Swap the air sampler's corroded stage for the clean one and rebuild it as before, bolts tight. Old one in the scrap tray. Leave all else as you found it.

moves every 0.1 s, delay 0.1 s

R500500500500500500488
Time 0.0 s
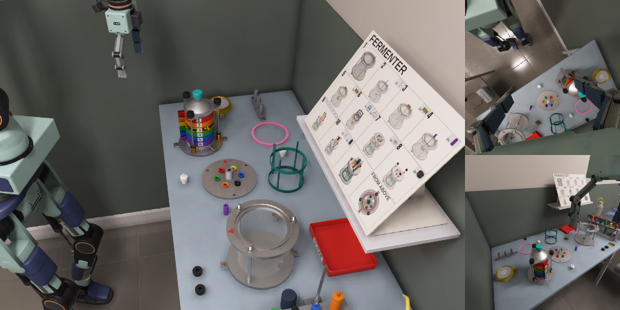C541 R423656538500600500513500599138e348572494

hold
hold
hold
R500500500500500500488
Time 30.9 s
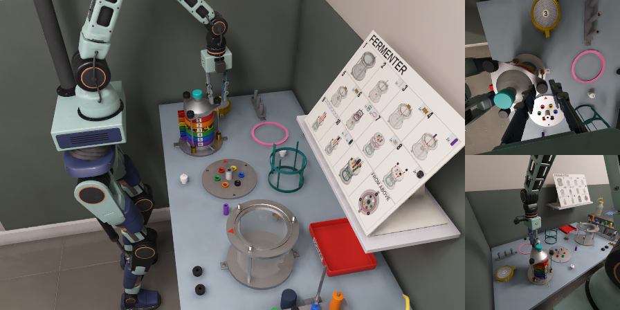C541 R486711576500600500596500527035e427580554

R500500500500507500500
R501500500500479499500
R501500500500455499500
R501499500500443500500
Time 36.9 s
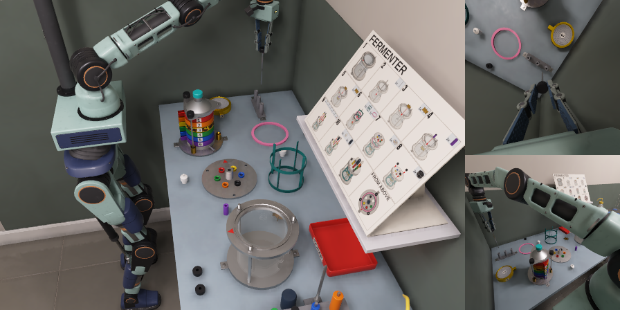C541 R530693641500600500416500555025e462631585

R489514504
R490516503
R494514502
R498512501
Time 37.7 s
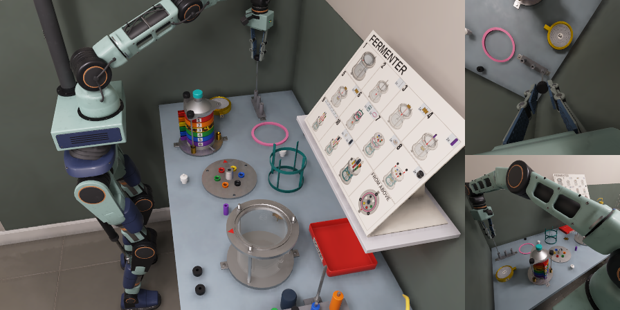C541 R526703643500600500416499555025e462627582

hold
hold
hold
hold
R500509500
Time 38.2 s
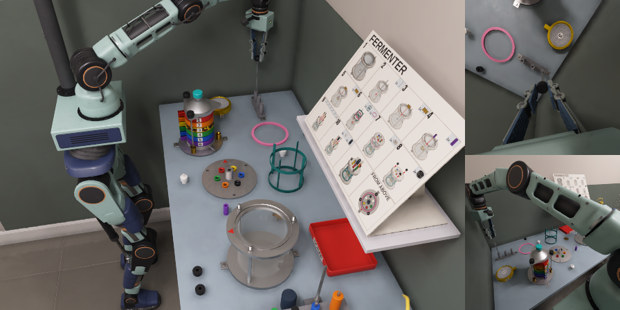C541 R526704643500600500416499555025e462627582

R500518500
R500523499e505507496
R500523499
R500518500
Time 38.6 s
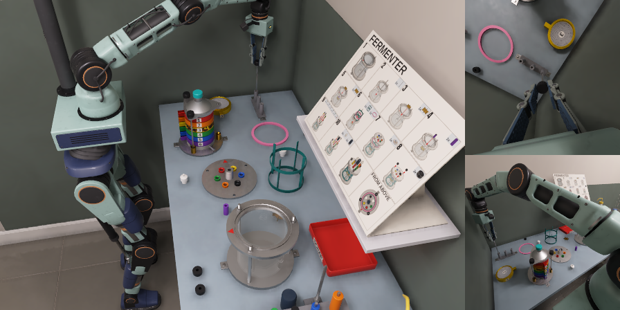C541 R526710643500600500416500555025e463629582

R500512500
R500506500
R500502500
hold
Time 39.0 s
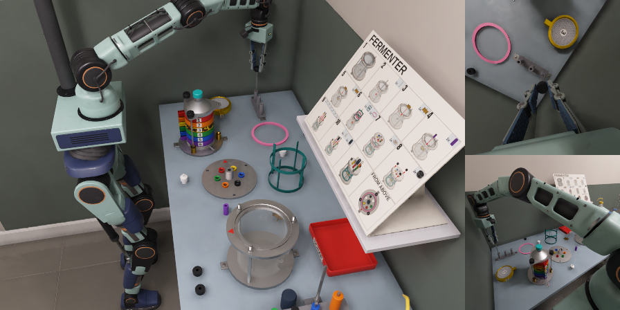C541 R526716643500600500416499555025e464631581

hold
R500500500500500500516
hold
hold
hold
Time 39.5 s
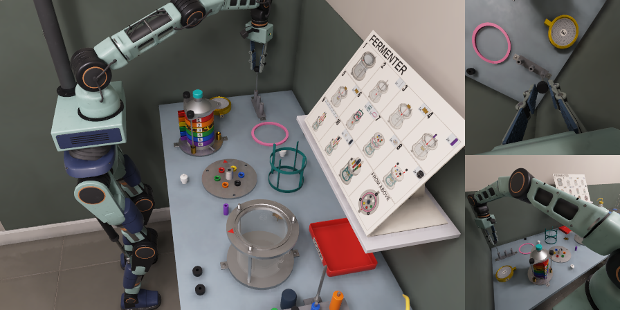C541 R526716643499600500416499555035e464631581

hold
hold
hold
hold
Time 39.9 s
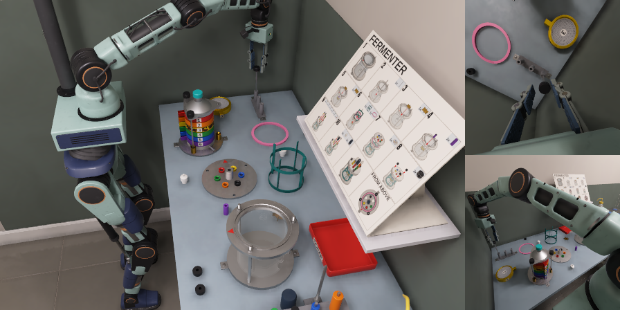C541 R526716643499600500416499555042e464631581

R499490499500501500500
R498479497500504500500
R490475487500515500500
R481477476500527500500
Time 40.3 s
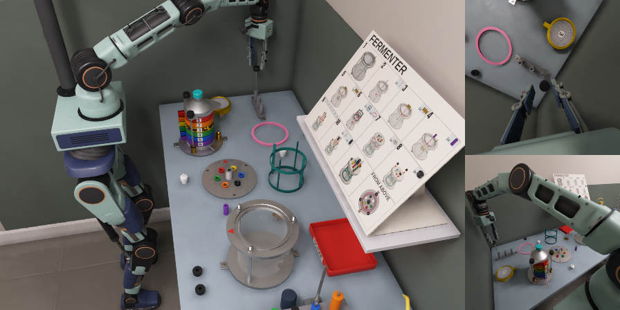C541 R525710642500600501419499559042e463628581

R474476466500537500500
R470476461500542500500
R468480459500544501500
R468484457499545501500
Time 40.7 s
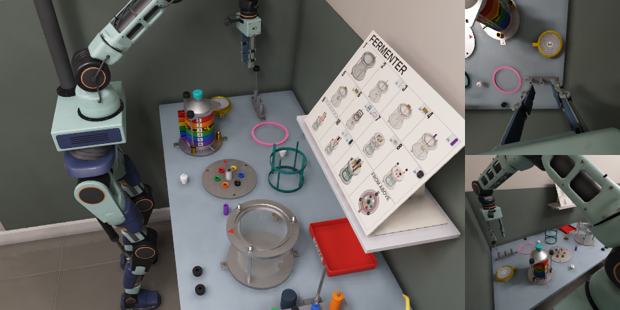C541 R513700627501600501463499593042e455606569

R468488456499545501500
R467491455500545501500
R467494454500545501500
R468495455499545501500
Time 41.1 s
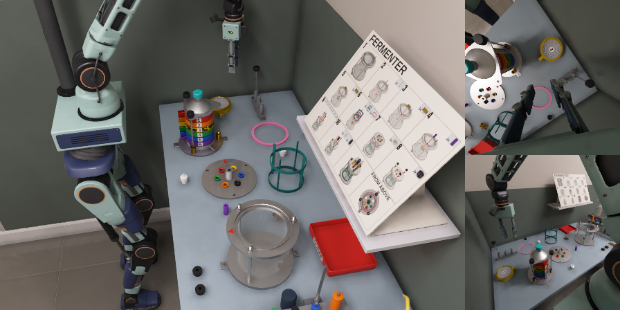C541 R499696607501600501530499595042e439588559

R468495456499545501500
R468494456499544501500
R468494455499544501500
R468495455499544501500
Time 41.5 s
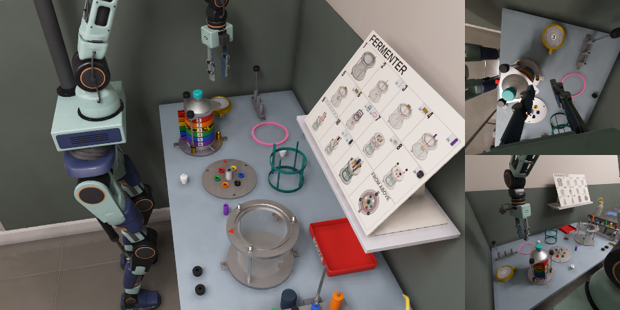C541 R485693588501600501583499555042e422578552

R469497457500544501500
R471500459499545501500
R473504463499545502500
R476507467499543501500
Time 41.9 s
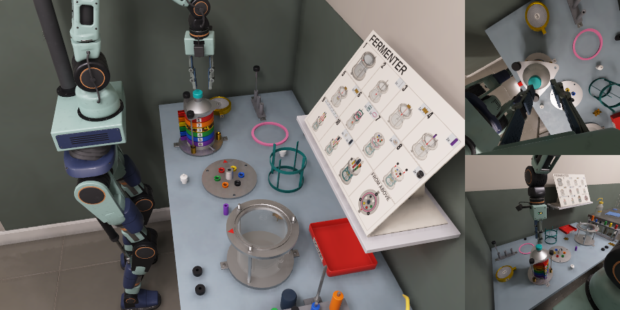C541 R472693569500600501600500491042e406572545

R480509471499541501500
R483510476499536501500
R489509484499526501500
R494506491499516500500
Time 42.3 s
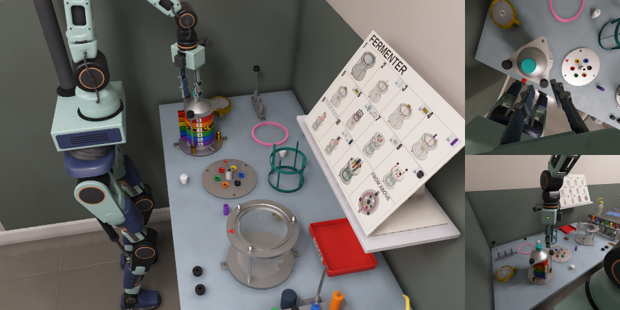C541 R464697557499600501579501438042e398571541

R498503496499507500500
R499500499
hold
hold
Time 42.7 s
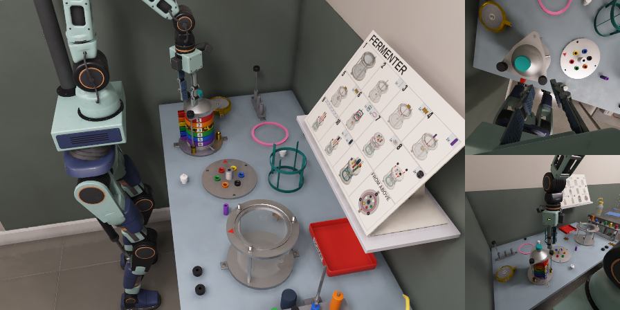C541 R463698556500600500572500431042e397571540

R501508500
R501517500
R501523500
R500526499
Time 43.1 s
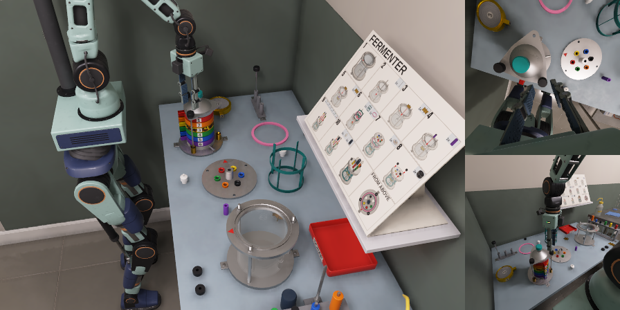C541 R463702556499600500572500431042e400572541

R500523499500500499500
R500516500500500499460
R499508500500500499460
R500502500500500500460
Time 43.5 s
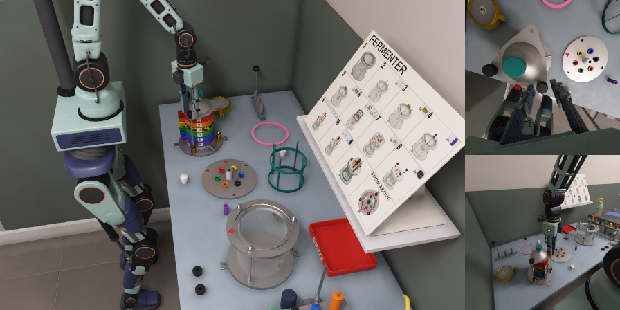C541 R463711556500600500572500431039e408573544

hold
hold
hold
hold
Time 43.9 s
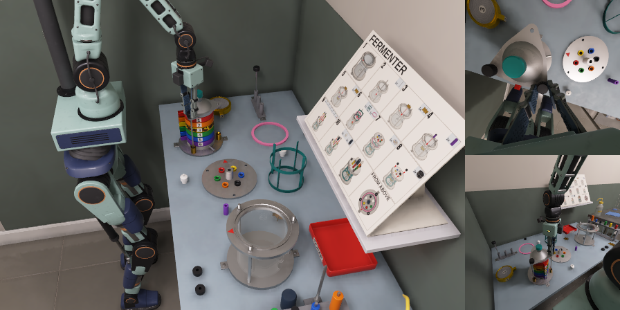C541 R463711556500600500572500431025e409573544

hold
R501499500501476500500
R501499500501452500500
R501499500501442500500
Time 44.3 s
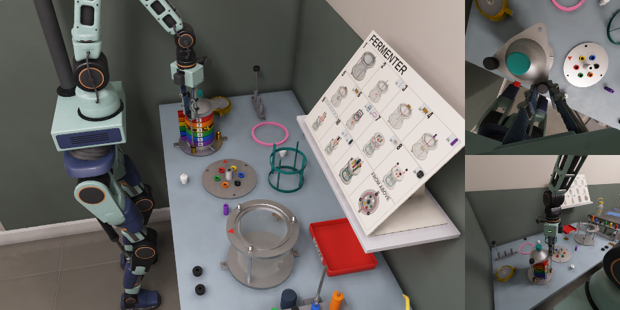C541 R463711556500600500586500450025e409573544

R501499499500440500500
R501499499500440500500
R502499499501440500500
R502499499500440500500
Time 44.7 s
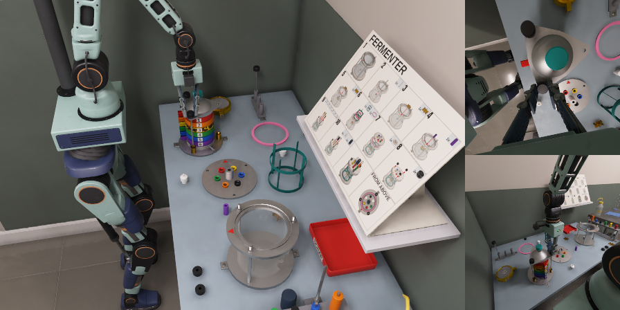C541 R463711556500600500594500534025e409573543

R502499500500439500500
R502499500500440500500
R502499500500439500500
R502499500500440500500
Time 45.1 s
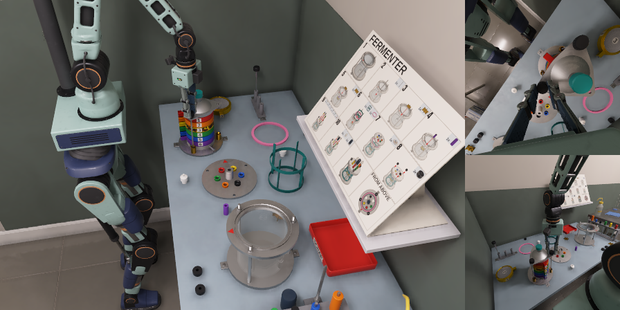C541 R463711556500600500532500595025e409573542

R502499500500440500500
R502499500500440500500
R502499500501440500500
R502499500501440500500
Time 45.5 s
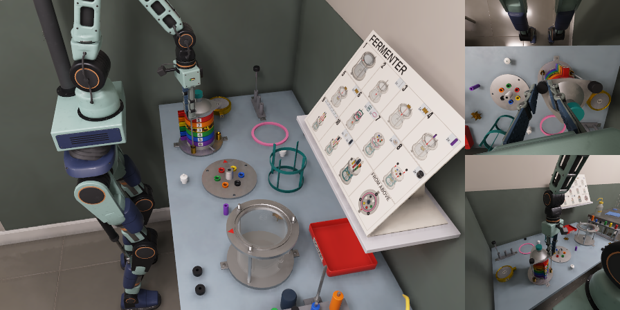C541 R463711556500600500445500584025e409573541

R502499500500440500500
R502500501500440500500e502500494
R502500501501440500500
R502500501501440500500
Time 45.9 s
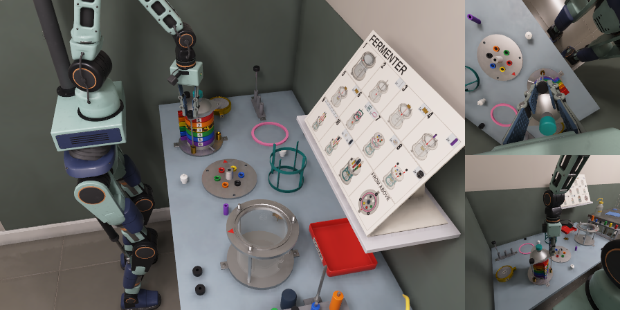C541 R463711555500600500401500511025e410573540

R502500501500440500500
R501500501500440500500
R501500501500440500500
R501500500500440500500
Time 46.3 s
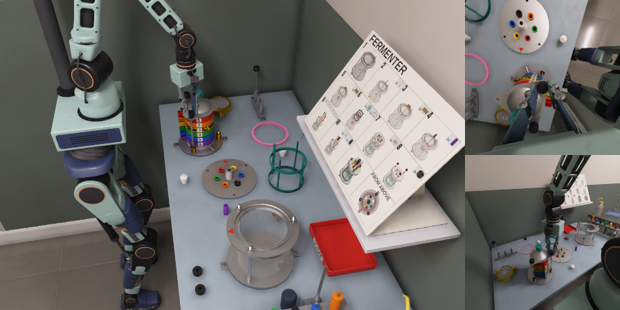C541 R463711556500600500429500429025e410573538

R501500500500445500500
R501500500500467500500
R501500500500488500500
hold
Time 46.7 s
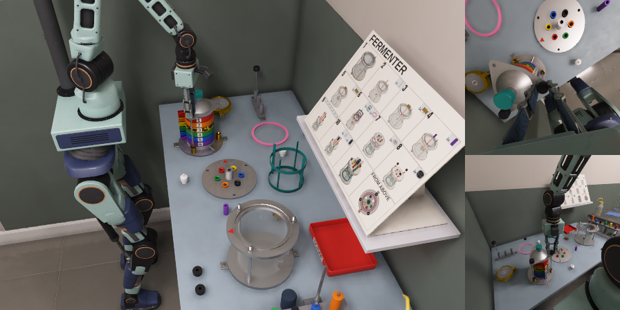C541 R463711556500600500485500401025e410573537

hold
R501500500500502500510
R501500500500507500500
R500500500500525500500
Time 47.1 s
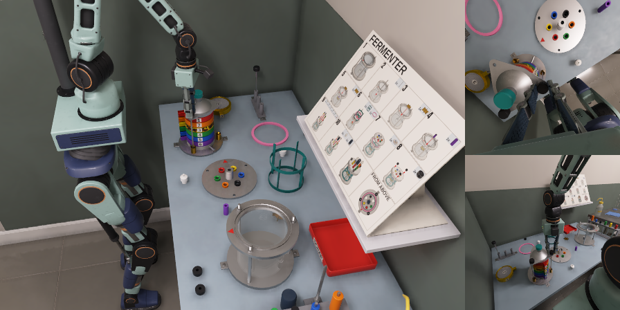C541 R463711556500600500483500401030e410573537

R499500500500544500500
R499500500500554500500
R500500500500558500500
R500500500500559500500
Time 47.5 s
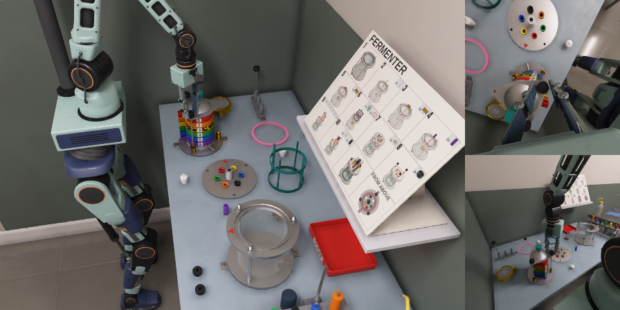C541 R463711556500600500427500432035e410573538

R500500500500560500500
R500500500500560500500
R500500500500560500500
R500500500500560500500
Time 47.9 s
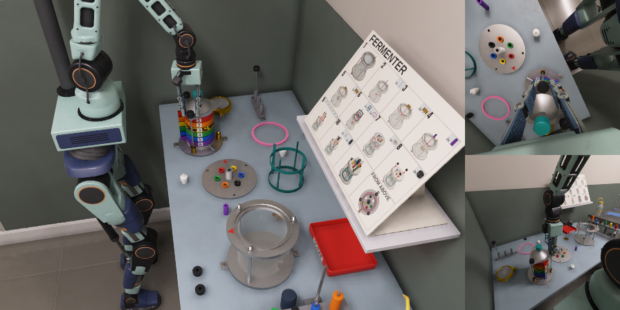C541 R463711556500600500401500515035e409573539

R500500500500559500500
R500500500500560500500
R500500500500560500500
R500500500500559500500
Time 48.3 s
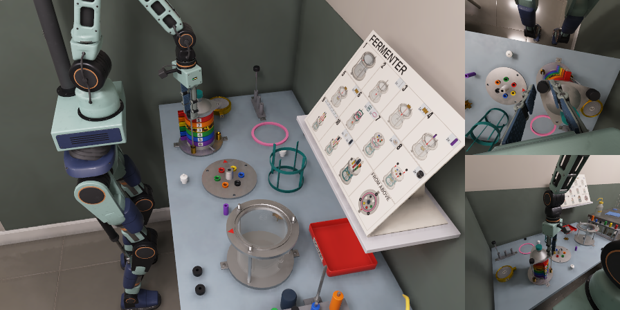C541 R463711556500600500450500587035e409573541

R500499501500559500500
R500499501500559500500
R500500500500559500500
R500501500500559500500
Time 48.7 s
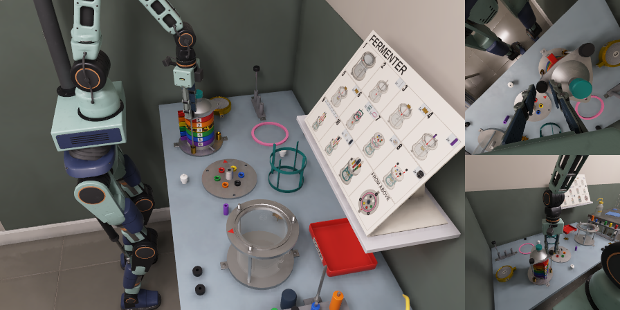C541 R463711556500600500535500594035e409573542

R500500500500560500500
R500500500500559500500
R500500500500560500500
R500500500500560500500
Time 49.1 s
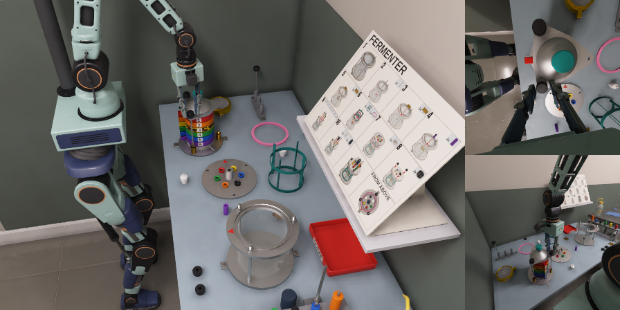C541 R463711556500600500595500531035e409573543

R500500500500559500500
R500500500500557500500
R500500500500552500465
R500500500500533500500
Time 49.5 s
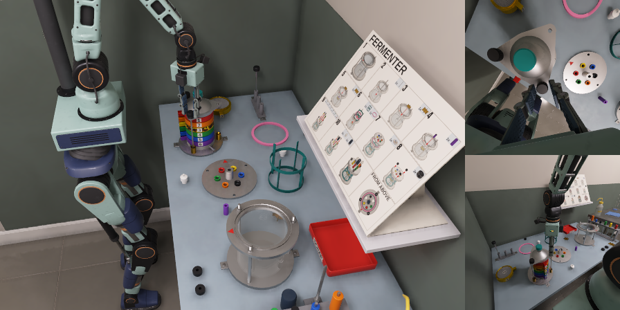C541 R463711556500600500585501448035e409573543

R500500500500510500500
R500500500500480500500
R500500499500455499500
R500500499500443499500
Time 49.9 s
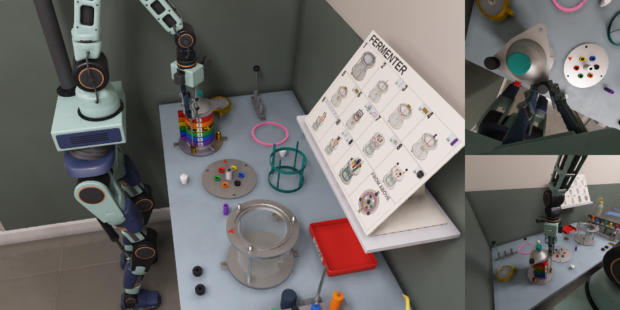C541 R463711556500600500586501449026e409573544

R501500499500440500500
R501500499500440500500
R501500499500440499500
R502500499500440500500
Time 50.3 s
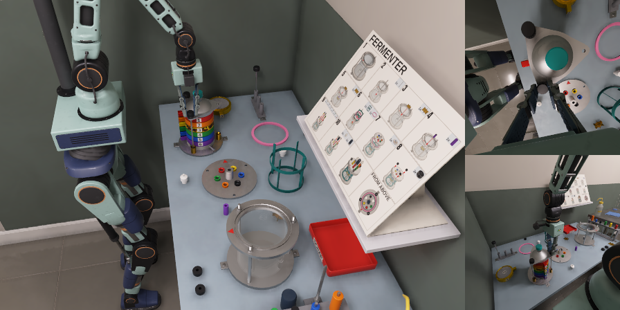C541 R463711556500600500594500535025e409573543

R502500499500441500500
R502500499500440499500
R502500500500440499500
R503500500500440499500
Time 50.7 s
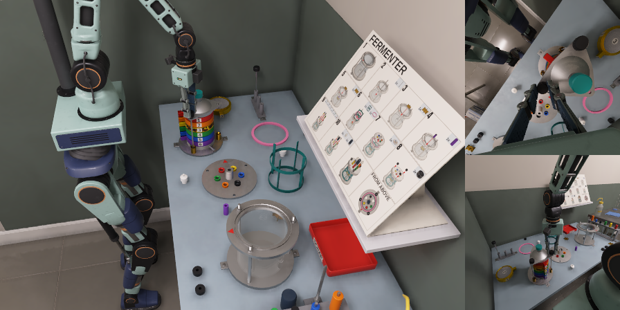C541 R462711556499600500532500595025e409573542

R503500500501439499500
R503500500501440500500
R503500501501440500500
R503500501501439500500
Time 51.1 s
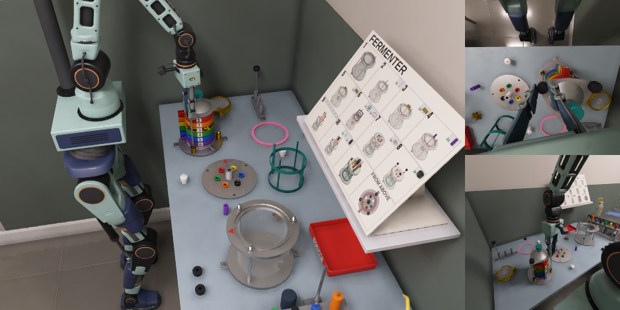C541 R462711555499600500446500584025e409573541

R502500501501440499500
R502500501501440500500
R502500502501440500500
R502500502501440500500e503500494
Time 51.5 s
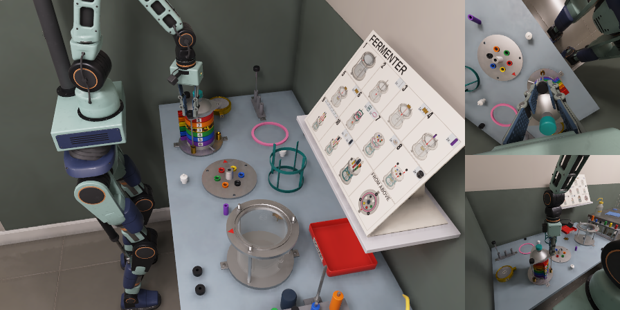C541 R463711555500600499401500511025e409573540

R501500502501440500500
R501500502501439500500
R501500502500439500500
R500500501500441500500
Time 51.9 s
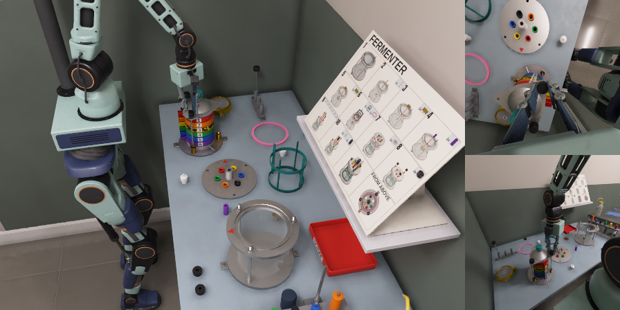C541 R463711555500600500430500429025e410573539

R500500501500446501500
R500500501500466501500
R500500501500488500500
hold
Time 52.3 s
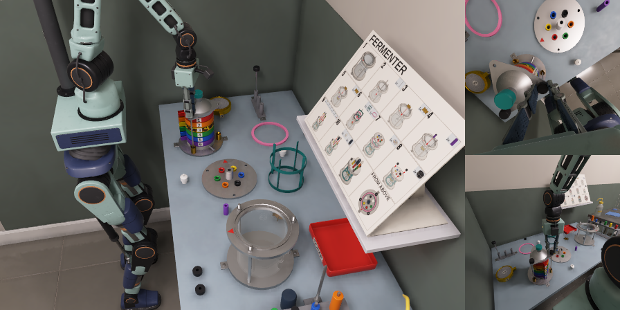C541 R463711556500600500485500401025e410573537

hold
R500500501500502500510
R500500501500507500500
R500500500500524500500
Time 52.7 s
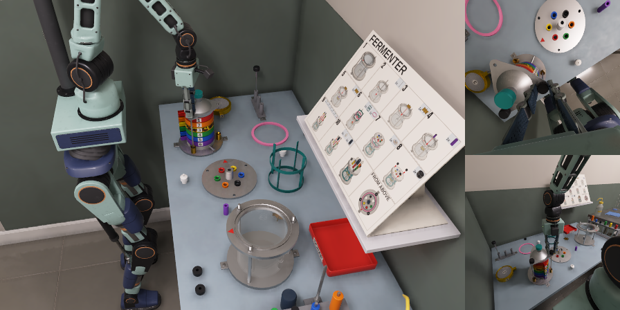C541 R463711556500600500483500401031e410573538

R500500499500543500500
R500500499500554500500
R500500500500559500500
R500500500500560500500
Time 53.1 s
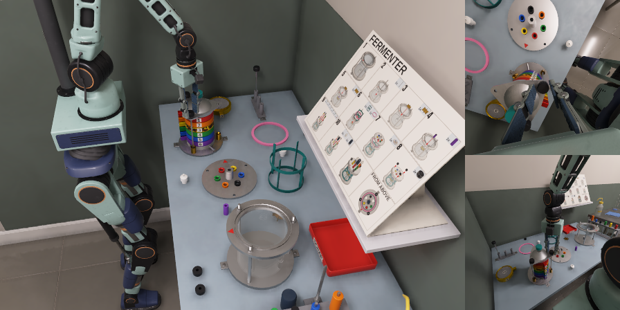C541 R463711556500600500427500432036e410573538

R500500500500559500500
R500500500500559500500
R500500500500560500500
R500500500500560500500
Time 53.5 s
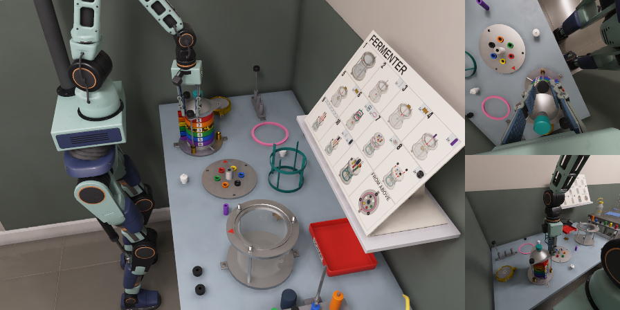C541 R463711556500600500401500515036e409573540

R500500500500559500500
R500500500500559500500
R500500500500559500500
R500500500500560500500
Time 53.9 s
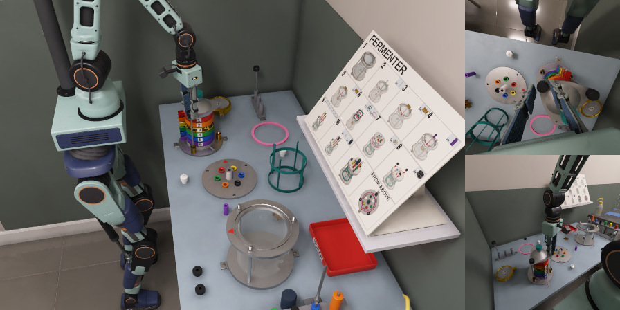C541 R463711556500600500449500586036e409573541

R500500500500560500500
R500500500500559500500
R500500500500559500500
R500500500500559500500
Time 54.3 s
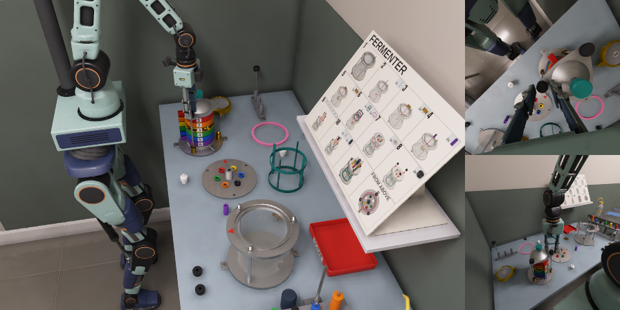C541 R463711556500600500535500594036e409573542

R500500501500560500500
R500500501500559500500
R500500500500560500500
R500500499500560500500
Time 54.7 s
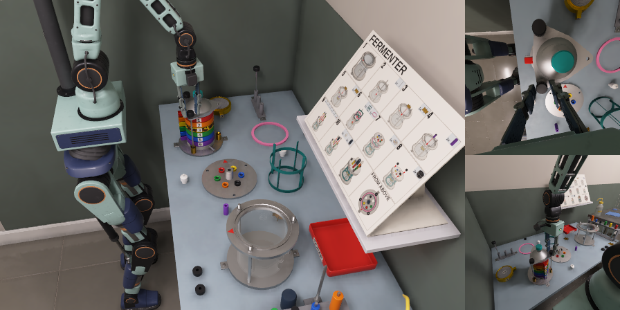C541 R463711556500600500595500531036e409573543

R500500500500559500500
R500500500500557500500
R500500500500552500464
R500500500500533500500
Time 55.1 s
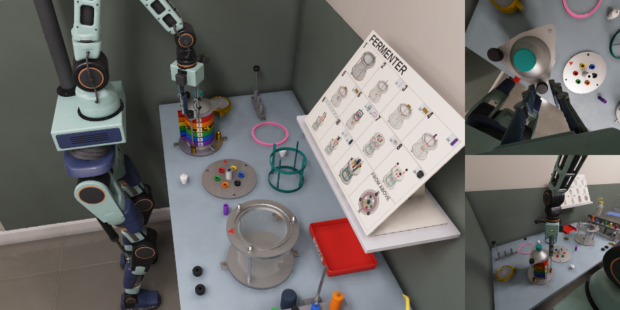C541 R463711556500600500585500448036e409573544

R500500500500510500500
R501500500500479499500
R501500500500455499500
R501500500500444500500
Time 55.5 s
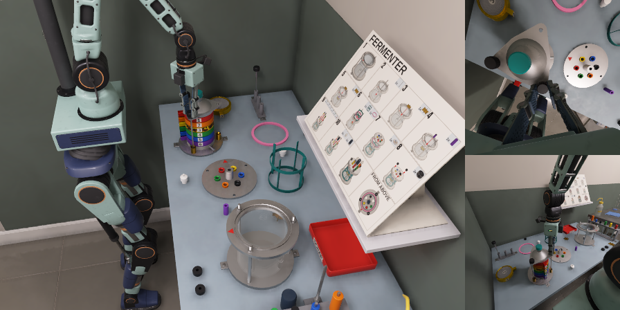C541 R463711556500600500587500450025e409573544

R501500500500441500500
R501500500500440499500
R501500499500440500500
R502500499500441500500
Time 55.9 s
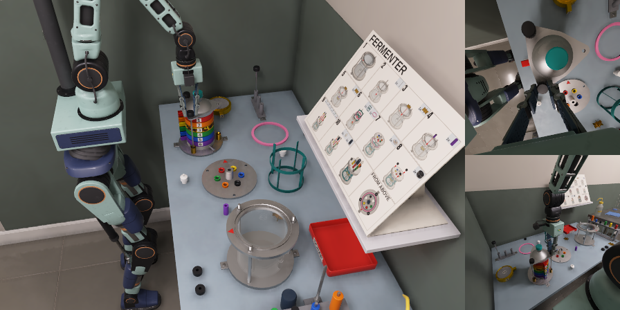C541 R463711556500600500594500535025e409573543

R502500500500440499500
R502500500500440500500
R502500500501440500500
R502500500501440500500
